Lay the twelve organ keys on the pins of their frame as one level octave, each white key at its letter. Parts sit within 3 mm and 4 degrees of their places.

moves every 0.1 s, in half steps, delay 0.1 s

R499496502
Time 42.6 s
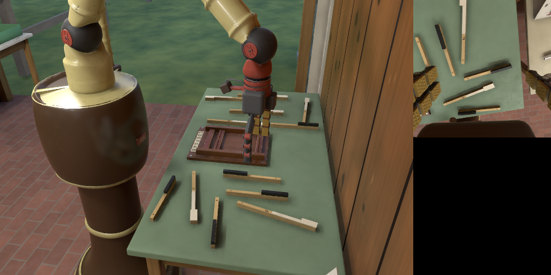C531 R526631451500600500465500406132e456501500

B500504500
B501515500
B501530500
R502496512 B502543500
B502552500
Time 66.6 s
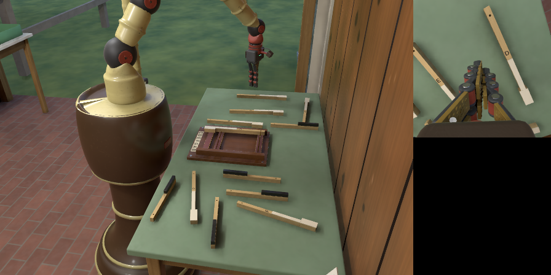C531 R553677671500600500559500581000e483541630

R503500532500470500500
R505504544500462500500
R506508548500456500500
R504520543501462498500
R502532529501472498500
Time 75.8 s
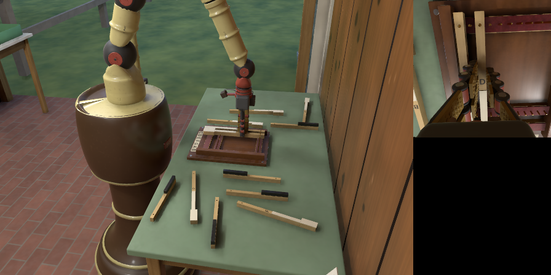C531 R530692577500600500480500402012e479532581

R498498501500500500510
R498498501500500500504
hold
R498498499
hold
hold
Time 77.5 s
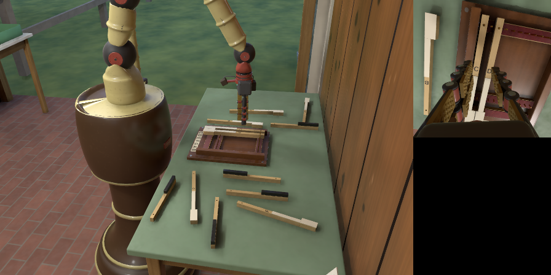C531 R531679583500600500508500400031e471524585

R506498548500430500500
R504496549502430499500
R506496548502428499500
R508496548502428499500
R509496550502430499500
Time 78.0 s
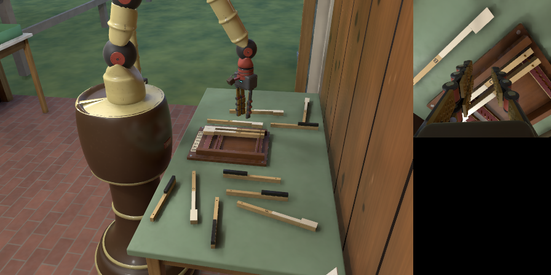C531 R534679596499600500568500426031e472525591

R506496548502430499500
R506496548500428500500
R506496548500428500500
R506498548502430499500
R506498548502430499500
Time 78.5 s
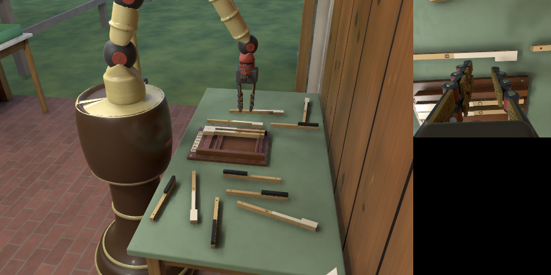C531 R536679609499600499599500484031e474526598

R508496548502428499500
R508496548502428499500
R506498548502430499500
R507496550500430500500
R506496548500428500500
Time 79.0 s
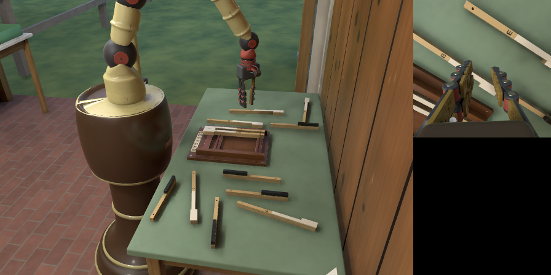C531 R539679623500600500587500549031e475528605

R506498548502428499500
R506496548502430499500
R506496546502432499500
R505500544502434499500
R505512536502446499500
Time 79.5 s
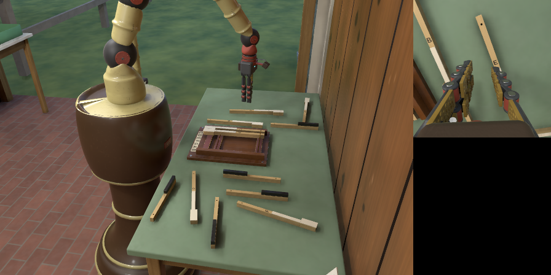C531 R542679636500600500539500592031e477531612

R504524526500460500500
R500540515500476500500
R499544504502490499500
R496534499
R498516499
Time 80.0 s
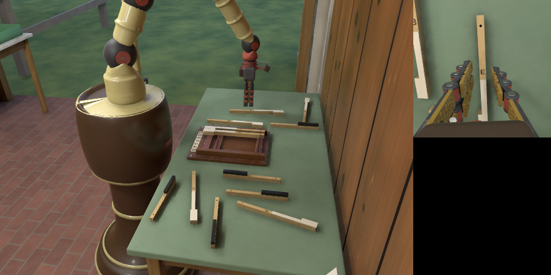C531 R543688641499600500513500599031e481537617

R498504499
hold
hold
R498510499
R498524499
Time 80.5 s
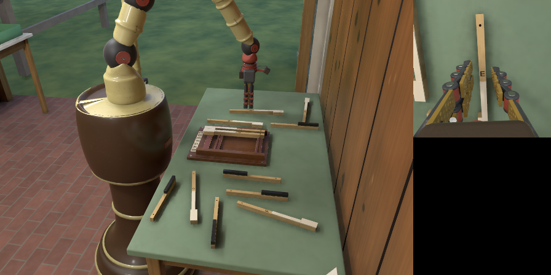C531 R543690641500600500514500599031e483539617

R498530499
R498526501
R496518499
R498508499
R498502499
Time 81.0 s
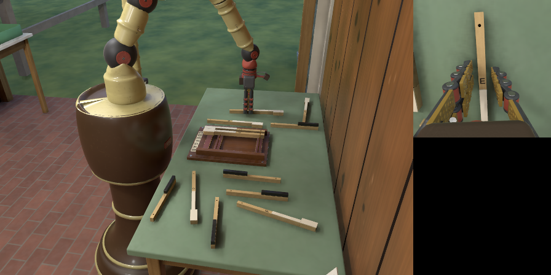C531 R543698641499600500514500599031e486543618

hold
hold
R500496500499500498469
hold
R498496499500500500500
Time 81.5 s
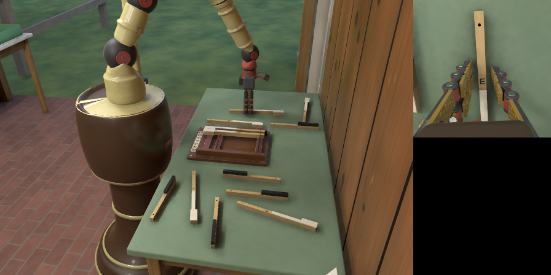C531 R543698642500600500514500599031e486544618

hold
hold
hold
hold
hold
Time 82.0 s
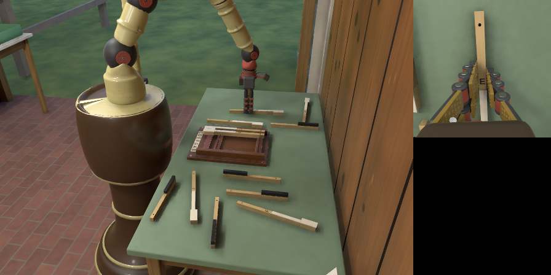C531 R543698641500600500514500599013e486544618

hold
hold
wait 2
R498490499
R498478499
R498452499
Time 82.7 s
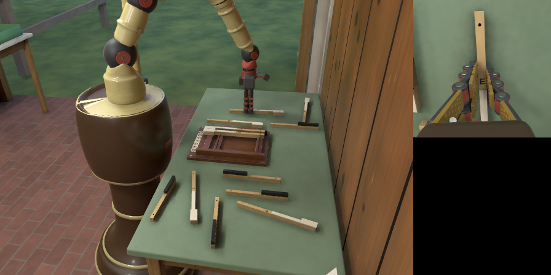C531 R543698641500600500514500599012e486544618

R498428499500502500500
R496416493500510500500
R495420483500520500500
R495442468500536500500
R491466455501554502500
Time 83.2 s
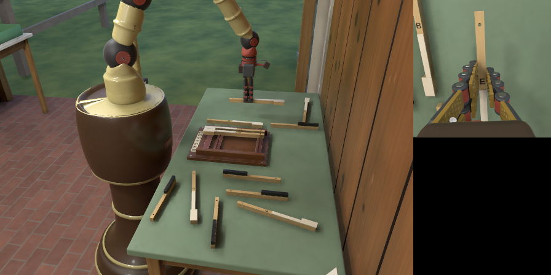C531 R543681640501600500521500598012e478533614

R488486447501566502500
R487494443498570501500
R487496443498572501500
R485496444498574501500
R485496442500574500500
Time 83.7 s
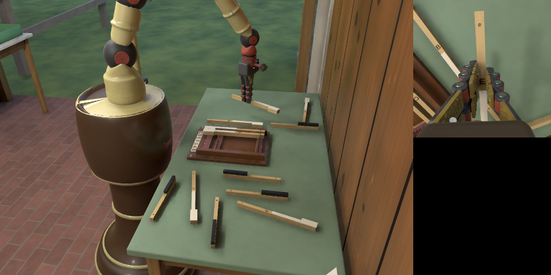C531 R540677626500600500572500569012e475528607

R487496441499572498500
R487498441498572499500
R487498443498572501500
R487496443500572500500
R487496441500574500500
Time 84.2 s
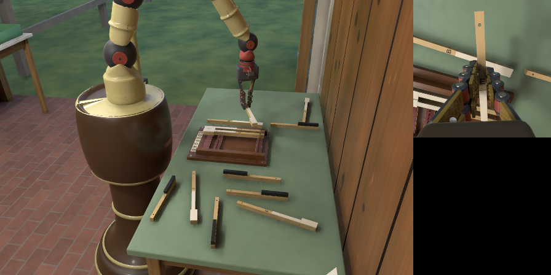C531 R537677611500600500600500507012e473526599

R487496441498574501500
R487496443498572501500
R487496443498572501500
R485496442500574500500
R485496442500574500500
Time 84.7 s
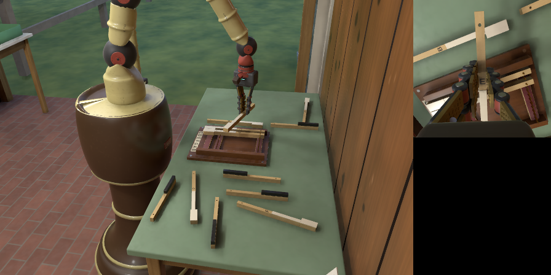C531 R534677596500600500582500442012e471524591

R487496441498572501500
R489496443498572501500
R487496443498572501500
R487498443498572501500
R486498446500568500500
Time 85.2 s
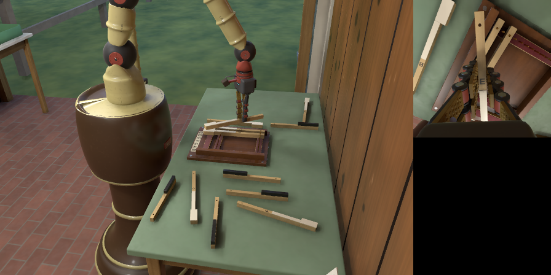C531 R531677580500600500526500403012e469523584

R489502457500554500500
R491508469498540501500
R495524483498524501500
R496536493
R497532497
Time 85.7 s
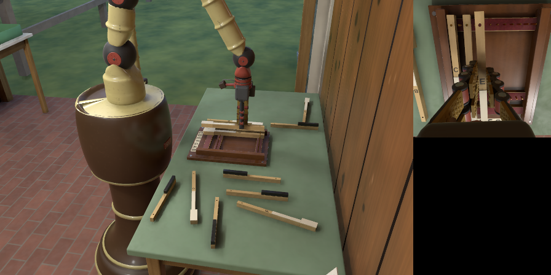C531 R529680570499600500481500402012e470525579

R498518499499500498500
R498506499
hold
hold
hold
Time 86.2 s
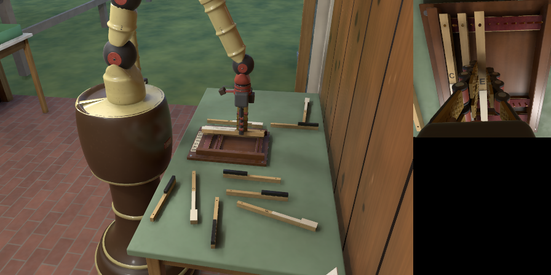C531 R528685570500600500480500402012e473528578

R499496498
R499498498
R499500498
R498502499
R498504499
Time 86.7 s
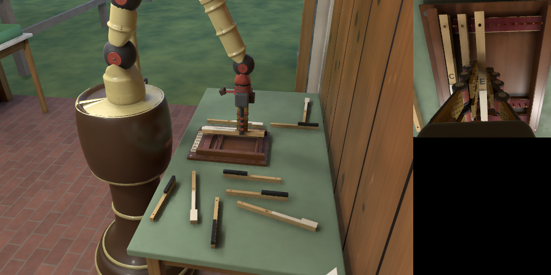C531 R529686570500600500480500402012e474528578

R498504499
R498504499
R496504499
R496504499500502500500
R496504501
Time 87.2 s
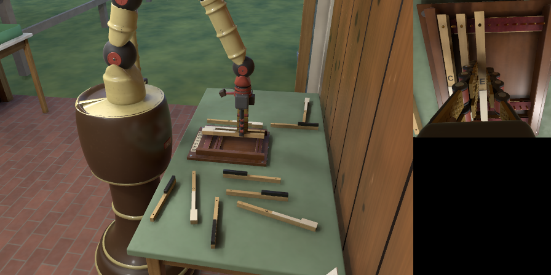C531 R529688570500600500480500402012e475529578

R498502501
R498502499
R498504499
R498506499
R498506499
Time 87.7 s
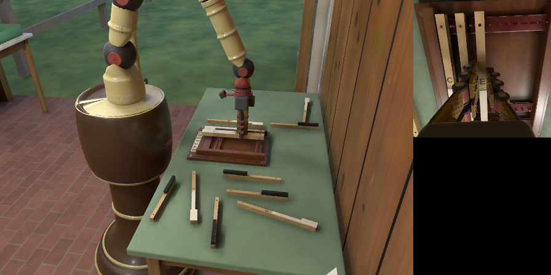C531 R529689570500600500480500402012e476531578

R498506499
R498504499
R498502499
hold
hold
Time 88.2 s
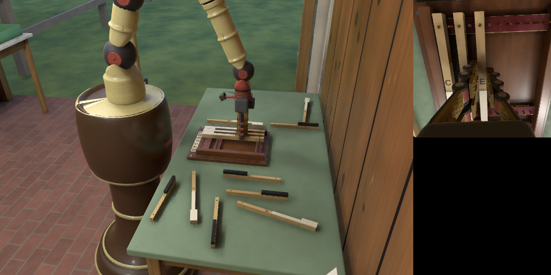C531 R529692570500600500480500402012e477532577

R498498501500500500510
R498498501500500500504
hold
R498498499
hold
hold
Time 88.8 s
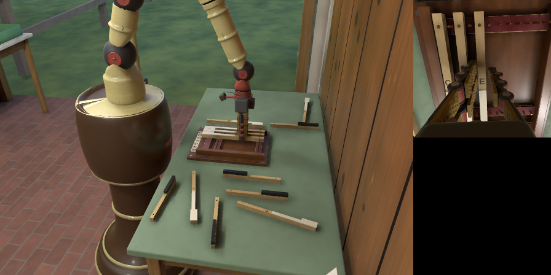C531 R529692570500600500480500402021e477532578

hold
hold
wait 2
R498488499
R498476499502502499514
R497452497
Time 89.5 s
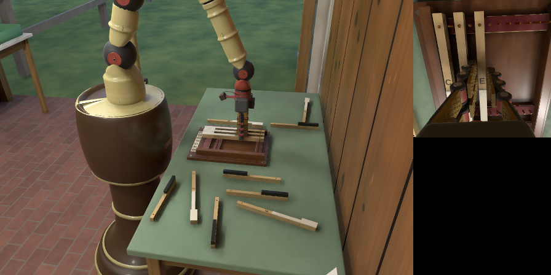C531 R529691570500600500479500402016e477532578

R498438492500506500500
R499444477500520500500
R503460461500536500500
R506480442500554500500
R505492427500566500500
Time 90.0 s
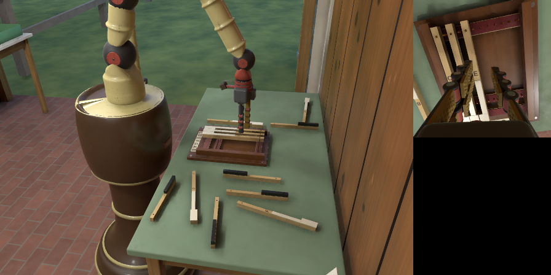C531 R529679564500600500460500408030e470525576

R506498421500572500500
R504498422500574500500
R504496422498574501500
R504496422498574501500
R506498421498574501500
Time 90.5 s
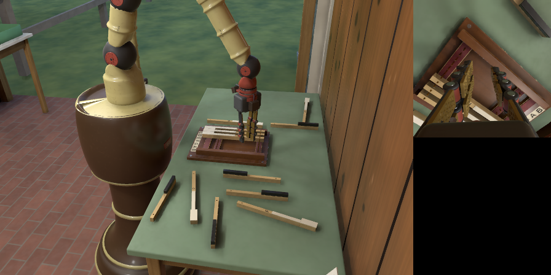C531 R531678543500600501411500454030e470527566

R503498420498574501500
R505496419498574499500
R506496421499574498500
R506496421500574500500
R506498421498574501500
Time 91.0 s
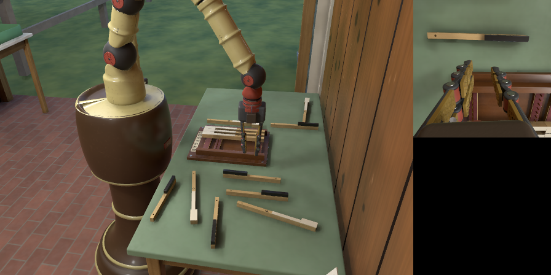C531 R533678522500600501402500522030e471530555

R506498421498574501500
R506496421498574499500
R504496422498574499500
R504498424498574501500
R506498423498574501500
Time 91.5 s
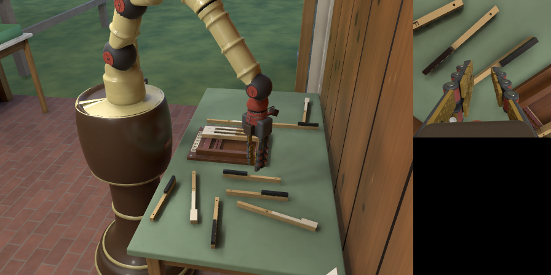C531 R534679500500600501440500580030e473536544

R506498423498576499500
R506496423498576499500
R506496423498574499500
R504496424500572500500
R505498427500570500500
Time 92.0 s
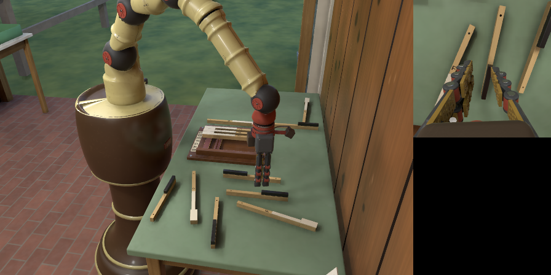C531 R536679478500600500506500600030e474543533

R504506438498560501500
R503518455498546499500
R501534475498528499500
R500544492498512501500
R498536501498504501500
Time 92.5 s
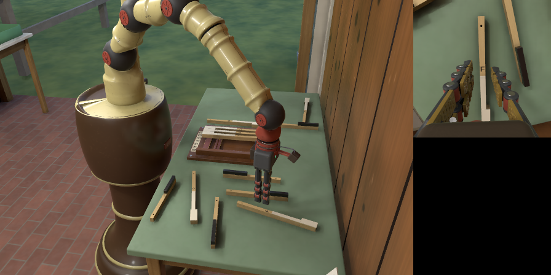C531 R537685465500600501547499588030e476552524

R499520502
hold
hold
hold
hold
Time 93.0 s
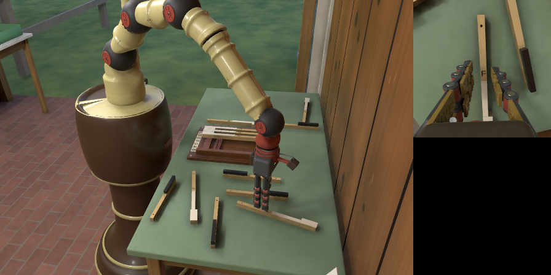C531 R537689465500600500548500588030e477555523

hold
hold
R499496504
R500496506
hold
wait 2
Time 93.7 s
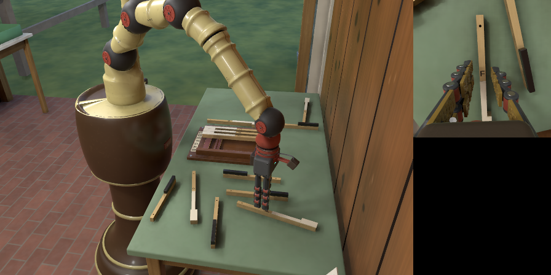C531 R537689465500600500548500588030e477555523

R499508502
R501522502
R501530502
R501526502
R499518502
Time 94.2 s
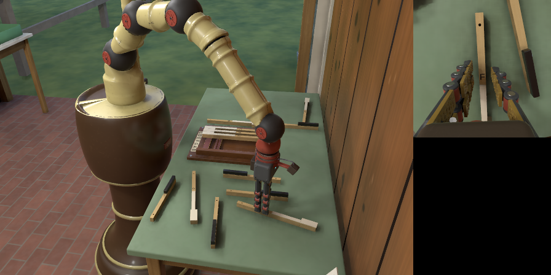C531 R538694465500600500548500588030e478558522

R499508502
hold
R497498503
R497496503499500498470
R499498502
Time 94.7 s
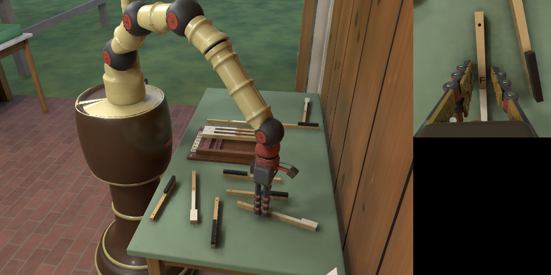C531 R537697465500600500548500588030e479560521

hold
hold
hold
hold
hold
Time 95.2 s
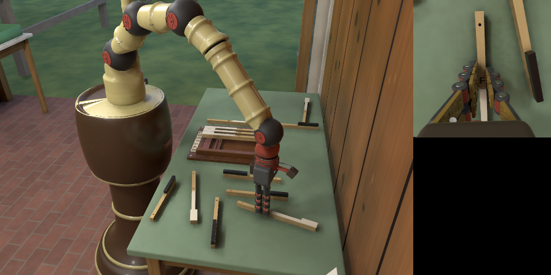C531 R537697465500600500548500588012e479560521

hold
hold
hold
R499488502
R499476502
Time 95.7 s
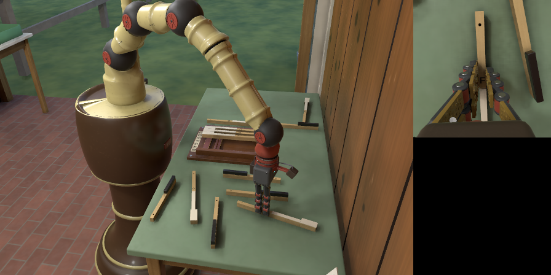C531 R537697465500600500548500588011e479560521

R499452502
R499430504500498500500
R499416511501490502500
R496420522501480502500
R495442539500464500500
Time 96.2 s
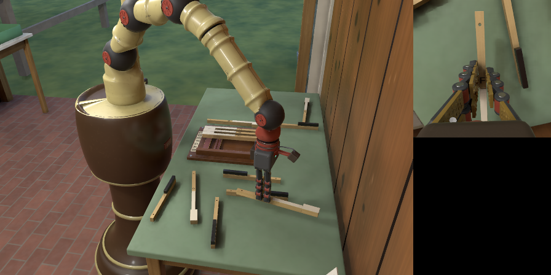C531 R537682467500600500543500590011e476552524

R492468557500448500500
R492486569501436502500
R493492573501430502500
R491496576500428500500
R489496576502428499500
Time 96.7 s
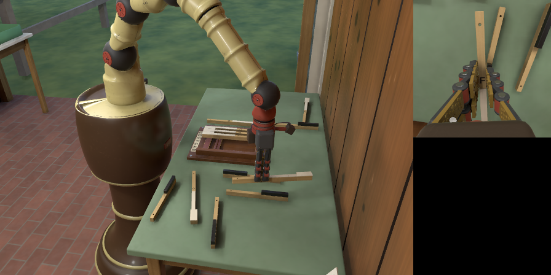C531 R536676483500600499490501599011e473541534

R489496576502428499500
R491496576502428499500
R491496576501428502500
R491496576501428502500
R491496576502428499500
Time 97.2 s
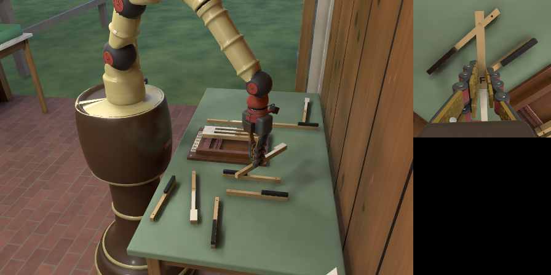C531 R534676503500600499429500571011e471534545

R489496574502428499500
R489496574502428499500
R491496576502428501500
R489498576501428502500
R491496574500428500500
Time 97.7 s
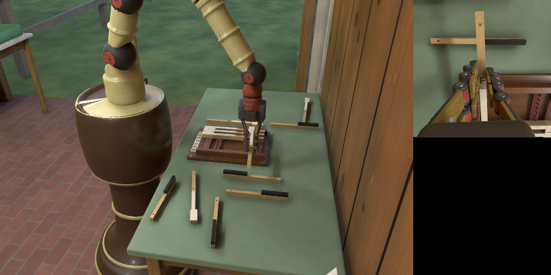C531 R532676523500600500401500511011e470529555

R491496574502428499500
R488496572502428501500
R488498572502428501500
R491498574502426499500
R491496574502426499500
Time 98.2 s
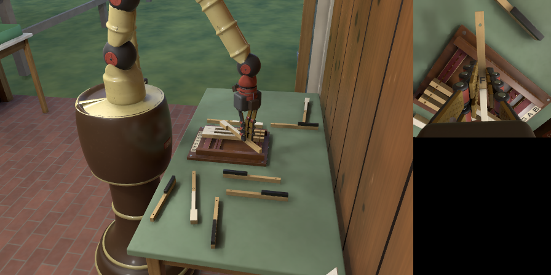C531 R530676544500600500416499445011e469526565

R490496572502428499500
R490496570502430501500
R490496566502434501500
R491502553502446499500
R493510538502462499500
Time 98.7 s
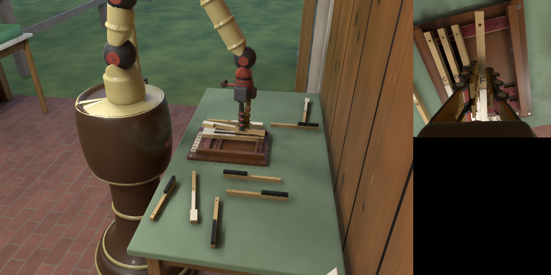C531 R528676563499600500467500406011e467523575

R496524520502478499500
R498536507
R498532501500498500500
R496518501
R496504501
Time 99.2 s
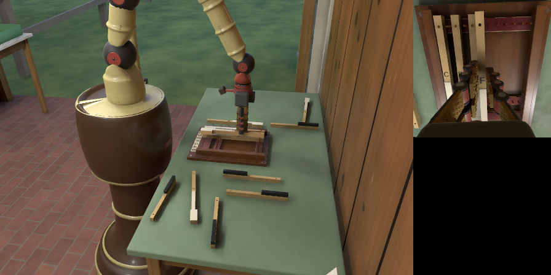C531 R528684567499600500481500402011e471527577

hold
hold
hold
hold
hold
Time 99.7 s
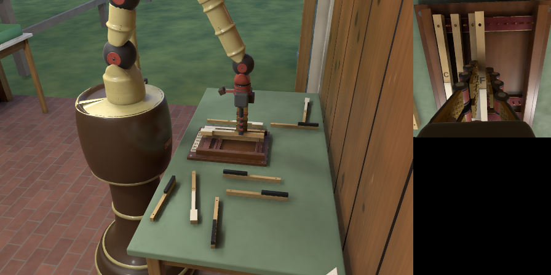C531 R528684567499600500480500402011e472528577

R497498497
R496498495
hold
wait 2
R498498499
R498500499
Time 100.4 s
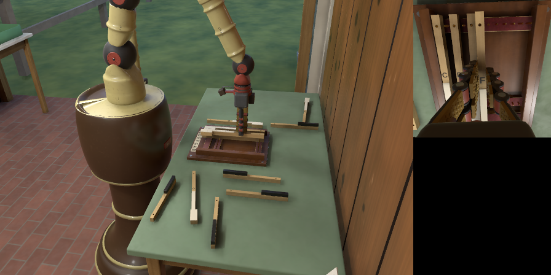C531 R528684566499600500480500402011e472528576

R498500499
R498502499
R498504499
R498504499
R498504499
